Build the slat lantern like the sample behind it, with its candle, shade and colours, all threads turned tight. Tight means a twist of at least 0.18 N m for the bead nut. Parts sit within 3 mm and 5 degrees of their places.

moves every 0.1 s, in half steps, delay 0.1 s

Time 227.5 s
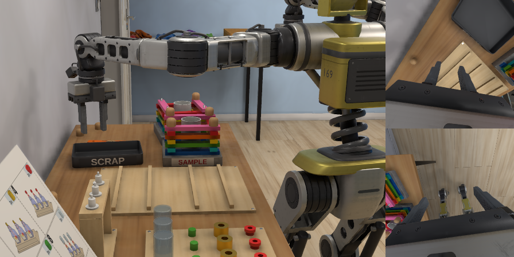C516 R583571691500600500597500524110e654527690 L433599568501600500580500560042e495543533

L460536428499462502500
L459534430499462502500
L457536429499462502500
L460540428500464500500
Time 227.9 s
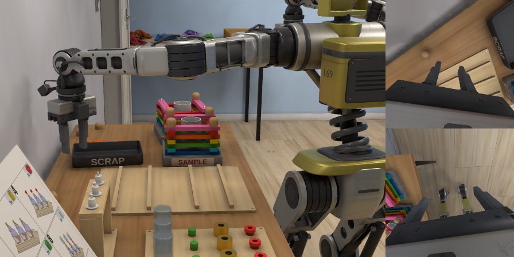C516 R583571691500600500597500524110e654527690 L425606555500600500562500579042e494544533

L461544431500470500500
L464544434497480501500
L472540452497490501500
L483532472
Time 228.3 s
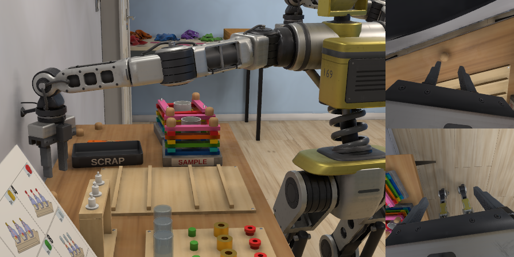C516 R583571691500600500597500524110e654527690 L416616539501600500545500589042e487550540

L492518488
hold
hold
L500514500
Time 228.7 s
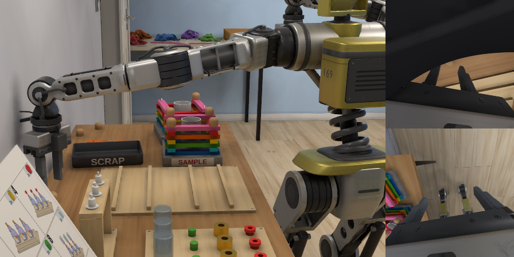C516 R583571691500600500597500524110e654527690 L415619538500600499545500589042e486551542

L498530499
L497536501502500501500
L499536502
L500532500
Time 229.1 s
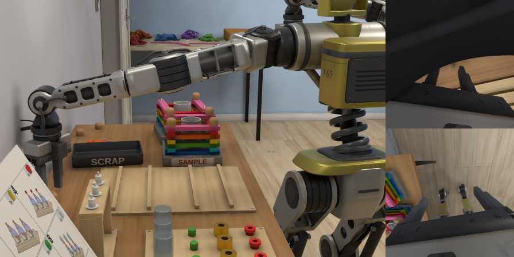C516 R583571691500600500597500524110e654527690 L415625538500600500545500589042e485554543

L500528500
L500516500
hold
L500500500
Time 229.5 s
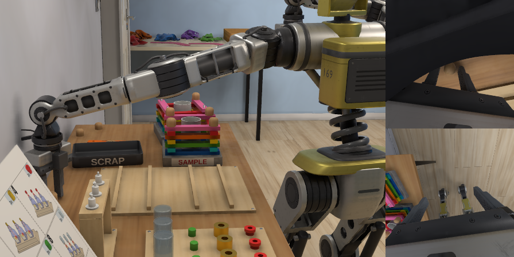C516 R583571691500600500597500524110e654527690 L415630538500600500545500589042e485557545

L500500500500500500460
L500500500500500500460
L500500500500500500472
hold
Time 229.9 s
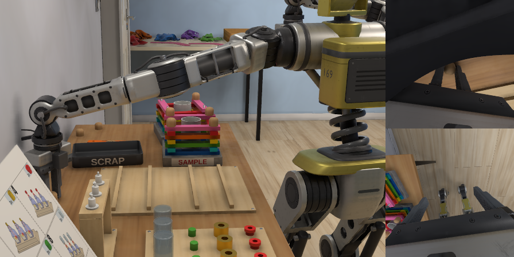C516 R583571691500600500597500524110e654527690 L415630538500600500545500589026e485557545

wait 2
L500476500
L500452500
L502436501
L504434506
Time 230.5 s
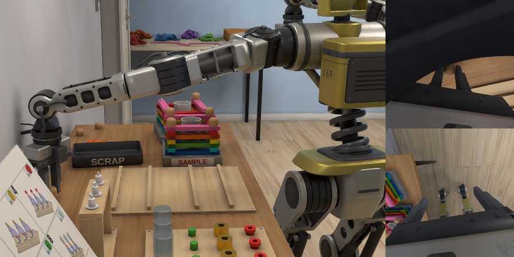C516 R583571691500600500597500524110e654527690 L415625538500600500545500589026e485554543

L512440520
L521448539
L532452560
L541454576
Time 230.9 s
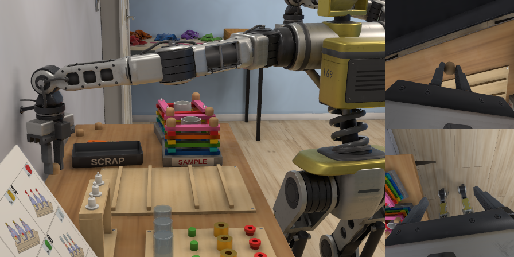C516 R583571691500600500597500524110e654527690 L418611542500600500545500589026e489547538

L546458585
L551462589
L550466591501502498500
L550470591
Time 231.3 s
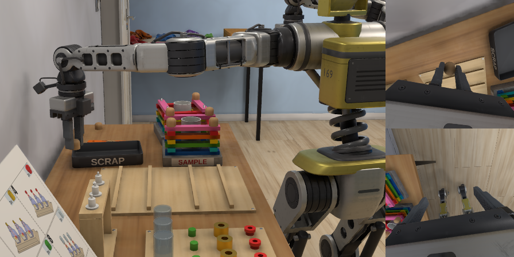C516 R583571691500600500597500524110e654527690 L429601562499600499545501589026e495541533

L551472593e497498503
L551474593e490500509
L549476593e483500515
L551476593
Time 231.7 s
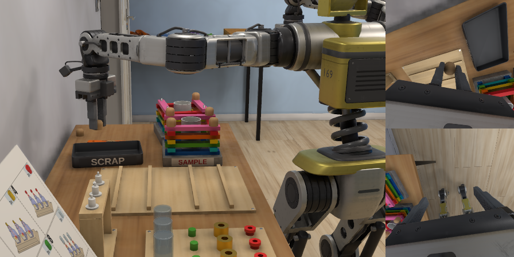C516 R583571691500600500597500524110e654528690 L440595582500600499546501589026e493541535

L551478593500502500500
L551480593
L551482593503502499500
L551482593
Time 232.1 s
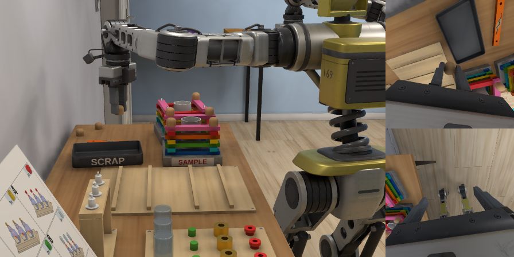C516 R583571691500600500597500524110e654527690 L450590600499600499546501589026e488540539

L551484593
L550486595
L550488595
L551490593500502500500
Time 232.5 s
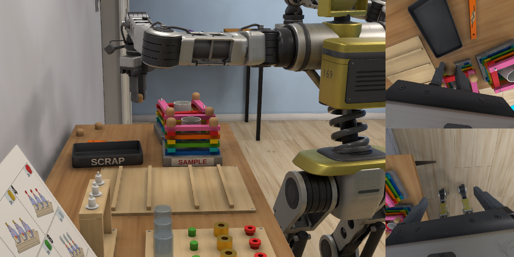C516 R583571691500600500597500524110e654527690 L463586623500600500547500588026e477541556

L551492593
L551496593
L547504588
L541510575
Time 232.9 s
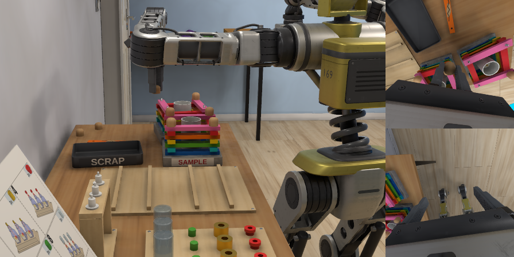C516 R583571691500600500597500524110e654527690 L473585641500600500548500588026e471543570

L528516550
L515518527
hold
L501504503
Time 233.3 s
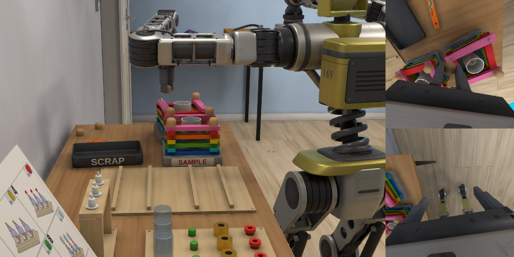C516 R583571691500600500597500524110e654527690 L479588653500600500547500588026e469545583

L500500500
hold
L500504500
L500522500501502498500
L498542499
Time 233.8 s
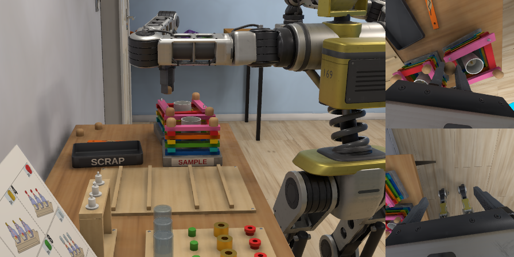C516 R583571691500600500597500524110e654528690 L479589653500600500548500588026e469545583

L498544499
L500534500
L500524500
L500516500
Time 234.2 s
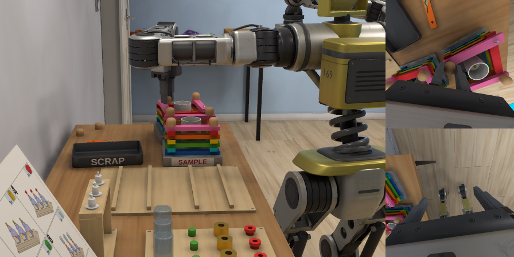C516 R583571691500600500597500524110e654528690 L479597653500600500548500588026e469546582

L500512500
L500510500
hold
L500502500
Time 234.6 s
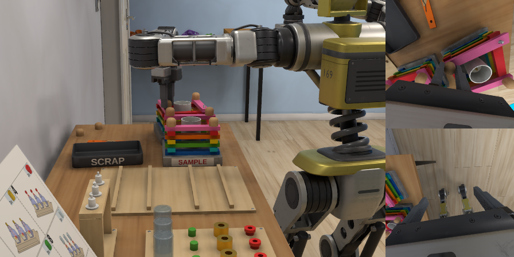C516 R583571691500600500597500524110e654528690 L479600653500600500548500588026e469547582

hold
hold
L500502500500546500500
L500502500500592500500
L500502500500608500500
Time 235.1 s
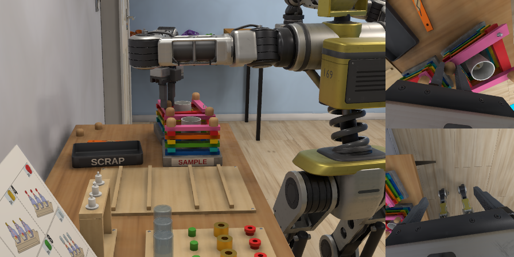C516 R583571691500600500597500524110e654528690 L479600653500600500574500567026e469547582

L500502500500610500500
L500502500500612500500
L500502500500610500500
L500502500500610500500
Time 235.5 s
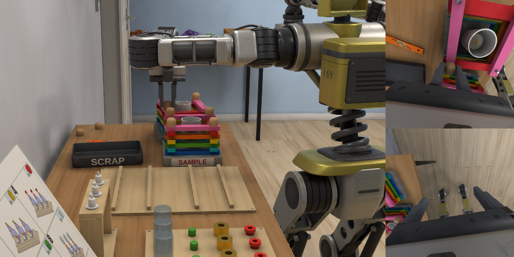C516 R583571691500600500597500524110e654528690 L479600653500600500600500501026e469547582

L500502500500610500500
L500502500500610500500e499494497
L500502500500610500500
L500502500500610500500
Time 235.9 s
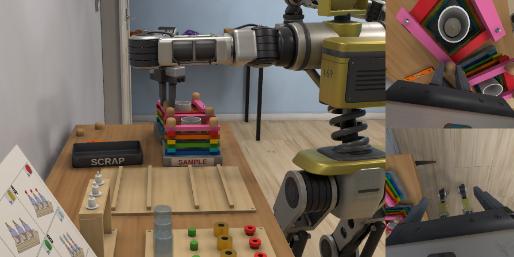C516 R583571691500600500597500524110e654527690 L479600653500600500568500427026e469547582

L500502500500610500500
L500502500500610500500
L500502500501610498500
L500502500501610498500
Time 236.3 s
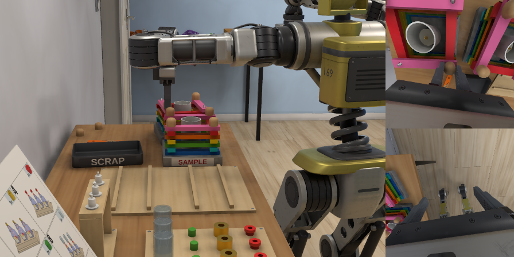C516 R583571691500600500597500524110e654527690 L479600653500600500482500402026e469546582

L500502500500610500500
L500502500500610500500
L500502500500610500500
L500502500500610500500
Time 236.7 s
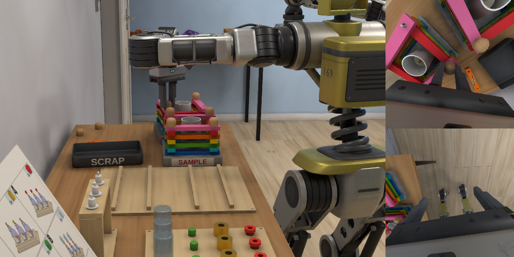C516 R583571691500600500597500524110e654527690 L479600653500600500422500438026e469547582

L498502499501604498500
L500502500501566498500
hold
hold
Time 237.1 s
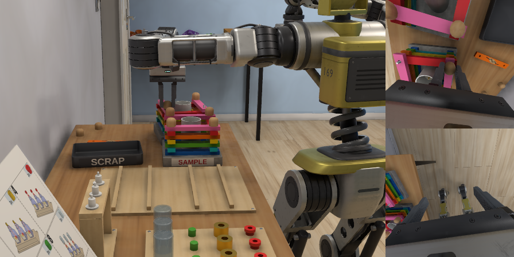C516 R583571691500600500597500524110e654527690 L479600653500600500400500493026e469547582

L500502500500500500500
hold
L500502500500500500510
hold
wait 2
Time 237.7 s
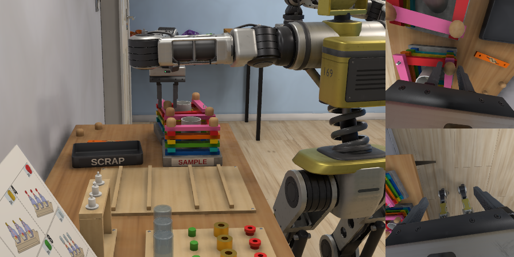C516 R583571691500600500597500524110e654527690 L479601653500600500400500493036e469547582

L500500500500492500500
L500500500500454500500
L500500500500414500500
L500500500500396500500
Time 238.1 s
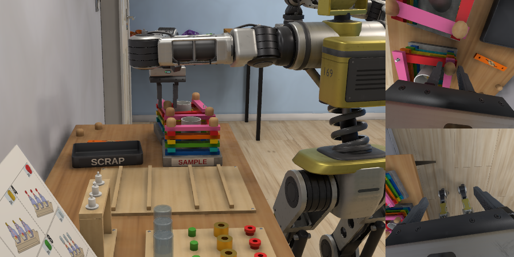C516 R583571691500600500597500524110e654527690 L479601653500600500405500470036e469547582

L500500500500392500500
L500498500500392500500
L500498500500392500500
L500500500500392500500
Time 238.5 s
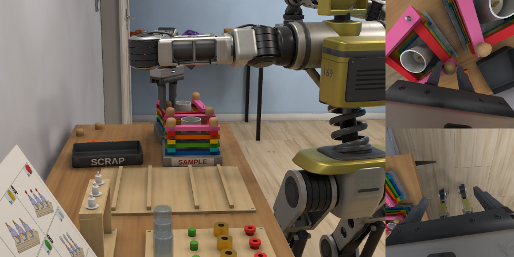C516 R583571691500600500597500524110e654527690 L479601653500600500456500410036e469547582

L500500500500392500500
L500500500500392500500
L500500500500392500500
L500500500500392500500
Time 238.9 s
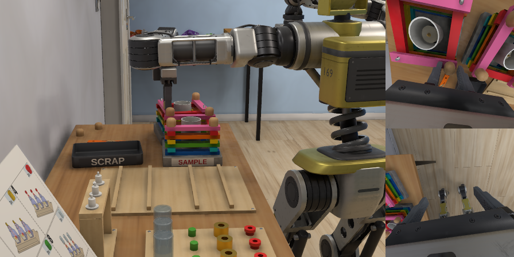C516 R583571691500600500597500524110e654527690 L479601653500600500525500403036e469547582

L500500500500392500500
L500500500500392500500
L500500500498392499500
L500500500498392499500
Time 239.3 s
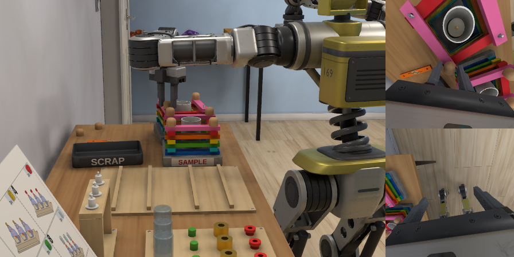C516 R583571691500600500597500524110e654527690 L479601653500600500587500452036e469547582

L499500502500392500500
L500500500500392500500
L500500500500392500500
L500500500500392500500
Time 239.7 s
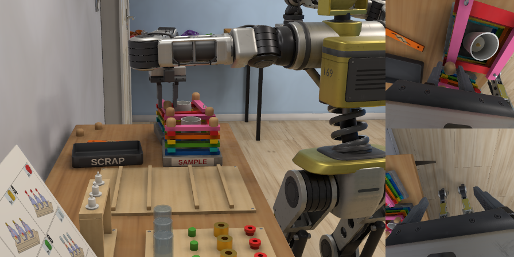C516 R583571691500600500597500524110e654527690 L479601653500600500595500530036e469547582

L500500500500394500500
L500500500500394500500
L500500500500392500500
L500500500500392500500
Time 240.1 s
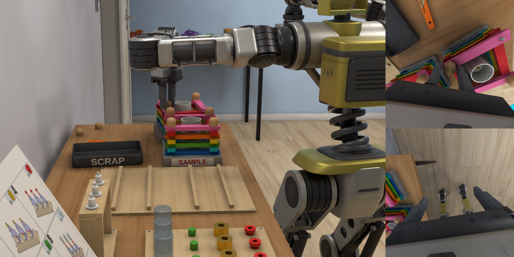C516 R583571691500600500597500524110e654527690 L479601653500600500535500594036e469548582

L500498500500392500500e498494499
L500498500500392500500
L499500502500392500500
L500502500500392500500
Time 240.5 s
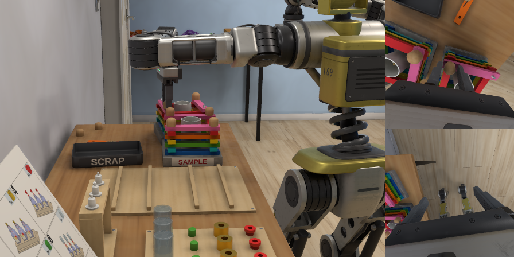C516 R583571691500600500597500524110e654527690 L479600653500600500456500590036e469547582

L500500500500398500500
L500500500500436500500
L500500500
hold
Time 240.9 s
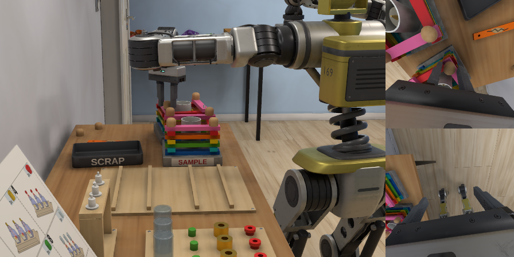C516 R583571691500600500597500524110e654527690 L479600653500600500413500550036e469547582

L500500500500500500464
hold
hold
L500500500
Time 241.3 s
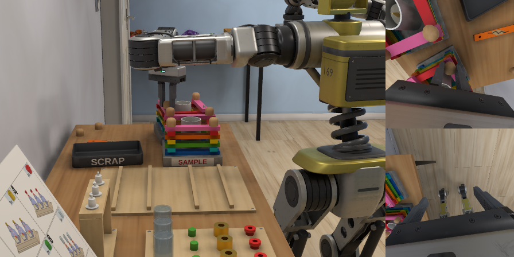C516 R583571691500600500597500524110e654527690 L479600653500600500413500550026e469547582

L500500500500508500500
L500500500500546500500
L500500500500586500500
L500500500500604500500
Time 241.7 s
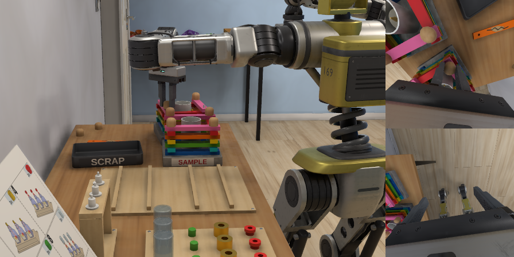C516 R583571691500600500597500524110e654527690 L479600653500600500427500569026e469547582

L500500500500608500500
L500500500500608500500
L500500500500608500500
L500500500500608500500
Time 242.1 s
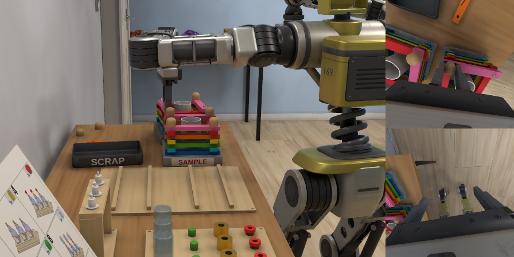C516 R583571691500600500597500524110e654527690 L479600653500600500489500599026e469547582

L500500500500608500500
L500500500500608500500
L500500500500608500500
L500500500500608500500
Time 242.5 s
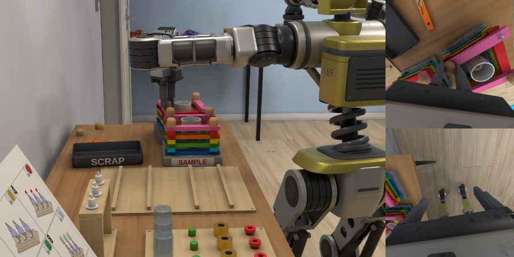C516 R583571691500600500597500524110e654527690 L479600653500600500572500569026e469548582

L500500500501608498500
L500500500501608498500
L500500500500608500500
L500500500500608500500
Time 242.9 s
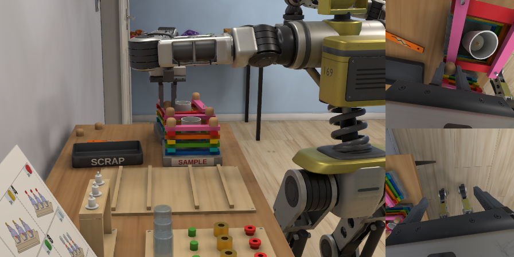C516 R583571691500600500597500524110e654527690 L479600653500600500600500506026e469548582

Re501500498 L500500500500608500500e499490497
L500500500500608500500
L500500500500612500500
L500500500500610500500
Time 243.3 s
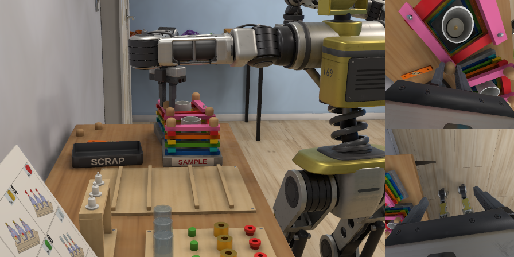C516 R583571691500600500597500524110e654527690 L479601653500600500573500432026e469547582

L500500500500608500500
L500500500500608500500
L500500500500608500500
L500500500500608500500
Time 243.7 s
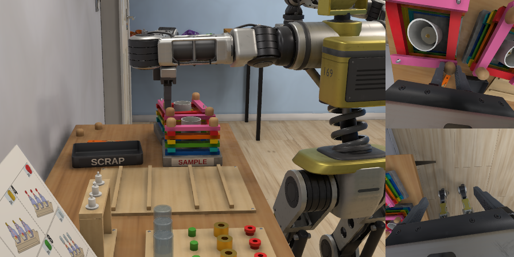C516 R583571691500600500597500524110e654527690 L479601653500600500500500400026e469547582

L500500500500610500500
L500500500500610500500
L500500500500608500500
L500500500500608500500
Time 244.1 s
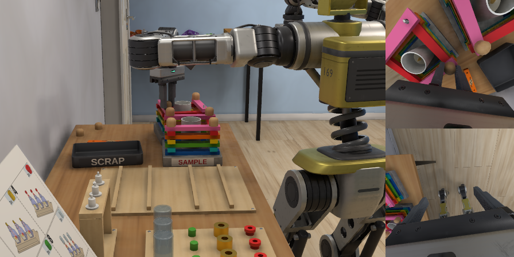C516 R583571691500600500597500524110e654527690 L479601653500600500421500439026e469547582

L500500500500600500500
L500500500500562500500
L500500500500522500500
hold
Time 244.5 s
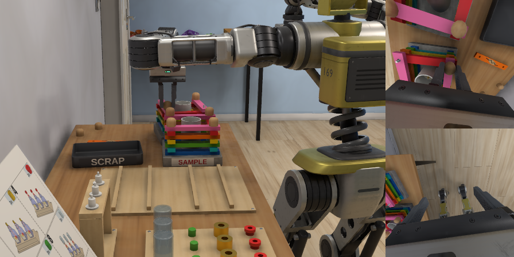C516 R583571691500600500597500524110e654527690 L479601653500600500400500491026e469547582

hold
L500500500500500500510
hold
hold
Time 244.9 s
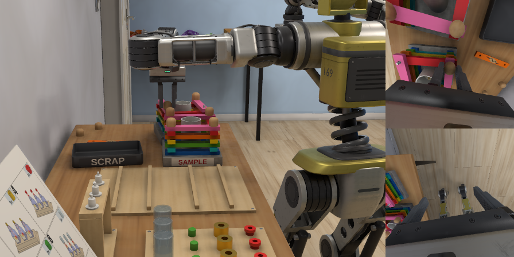C516 R583571691500600500597500524110e654527690 L479601653500600500400500493036e469547582

hold
L500500500500492500500
L500500500500456500500
L500500500500416500500
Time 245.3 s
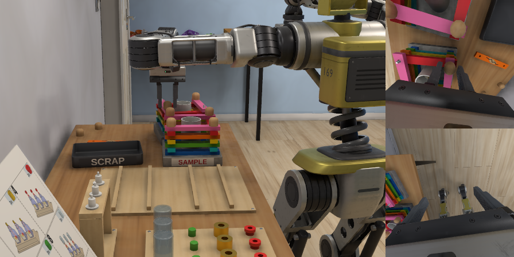C516 R583571691500600500597500524110e654527690 L479601653500600500401500486036e469547582

L500500500500396500500
L500500500500392500500
L500500500500392500500
L500500500500392500500
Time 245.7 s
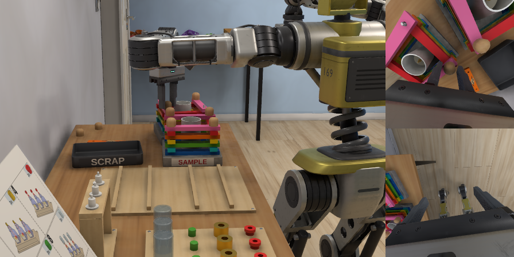C516 R583571691500600500597500524110e654527690 L479601653500600500446500416036e469547582

L500500500500392500500
L500500500500392500500
L500500500500392500500
L500500500500392500500
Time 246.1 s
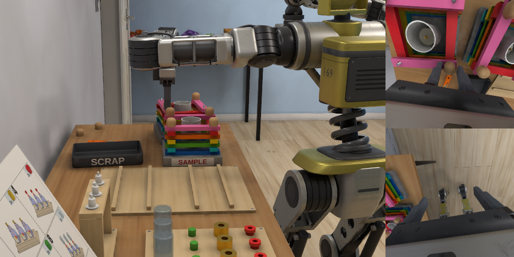C516 R583571691500600500597500524110e654527690 L479601653500600500525500403036e469547582

L500500500500392500500
L500500500501392498500
L500500500501392498500
L500500500500392500500
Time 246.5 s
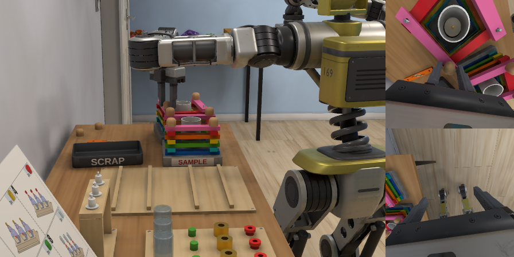C516 R583571691500600500597500524110e654527690 L479601653500600500582500443036e469547582

L500500500498392499500
L500500500500392500500e499494502
L500500500500392500500
L500500500500392500500
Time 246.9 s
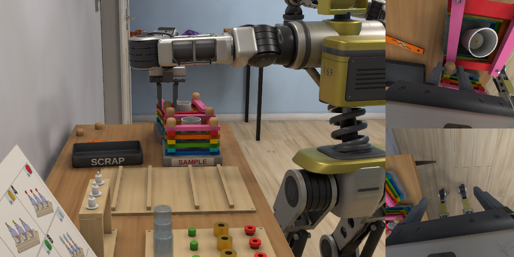C516 R583571691500600500597500525110e654527690 L479601653500600500598500520036e469547582

L500500500500392500500
L500500500500392500500
L500500500500392500500
L500500500500392500500
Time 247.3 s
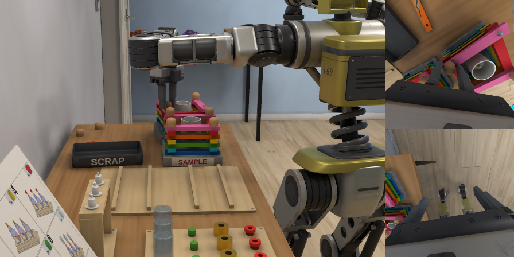C516 R583571691500600500597500524110e654526690 L479601653500600500553500585036e469547582

L500500500500392500500
L500500500500392500500
L500500500500392500500
L500500500500392500500
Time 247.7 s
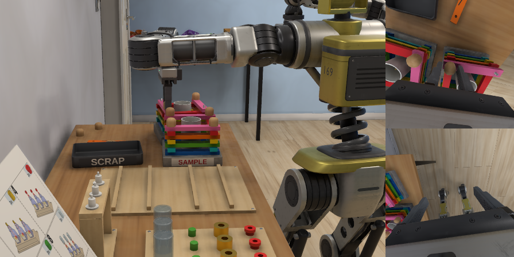C516 R583571691500600500597500524110e654526690 L479601653500600500474500597036e469547582

L500500500500392500500
L500500500500400500500
L500500500500438500500
L500500500500478500500
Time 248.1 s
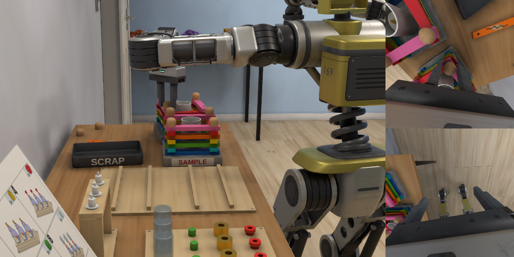C516 R583571691500600500597500524110e654526690 L479601653500600500416500554036e469547582

hold
L500500500500500500464
hold
hold
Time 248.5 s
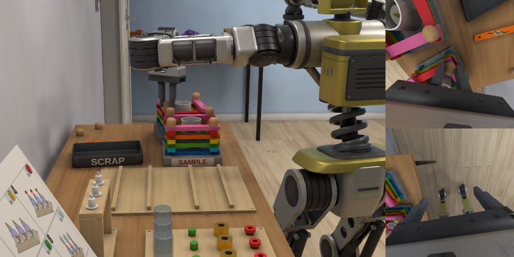C516 R583571691500600500597500524110e654526690 L479601653500600500413500550026e469547582

hold
L500500500500508500500
L500500500500546500500
L502500501500586500500
L502500501500604500500
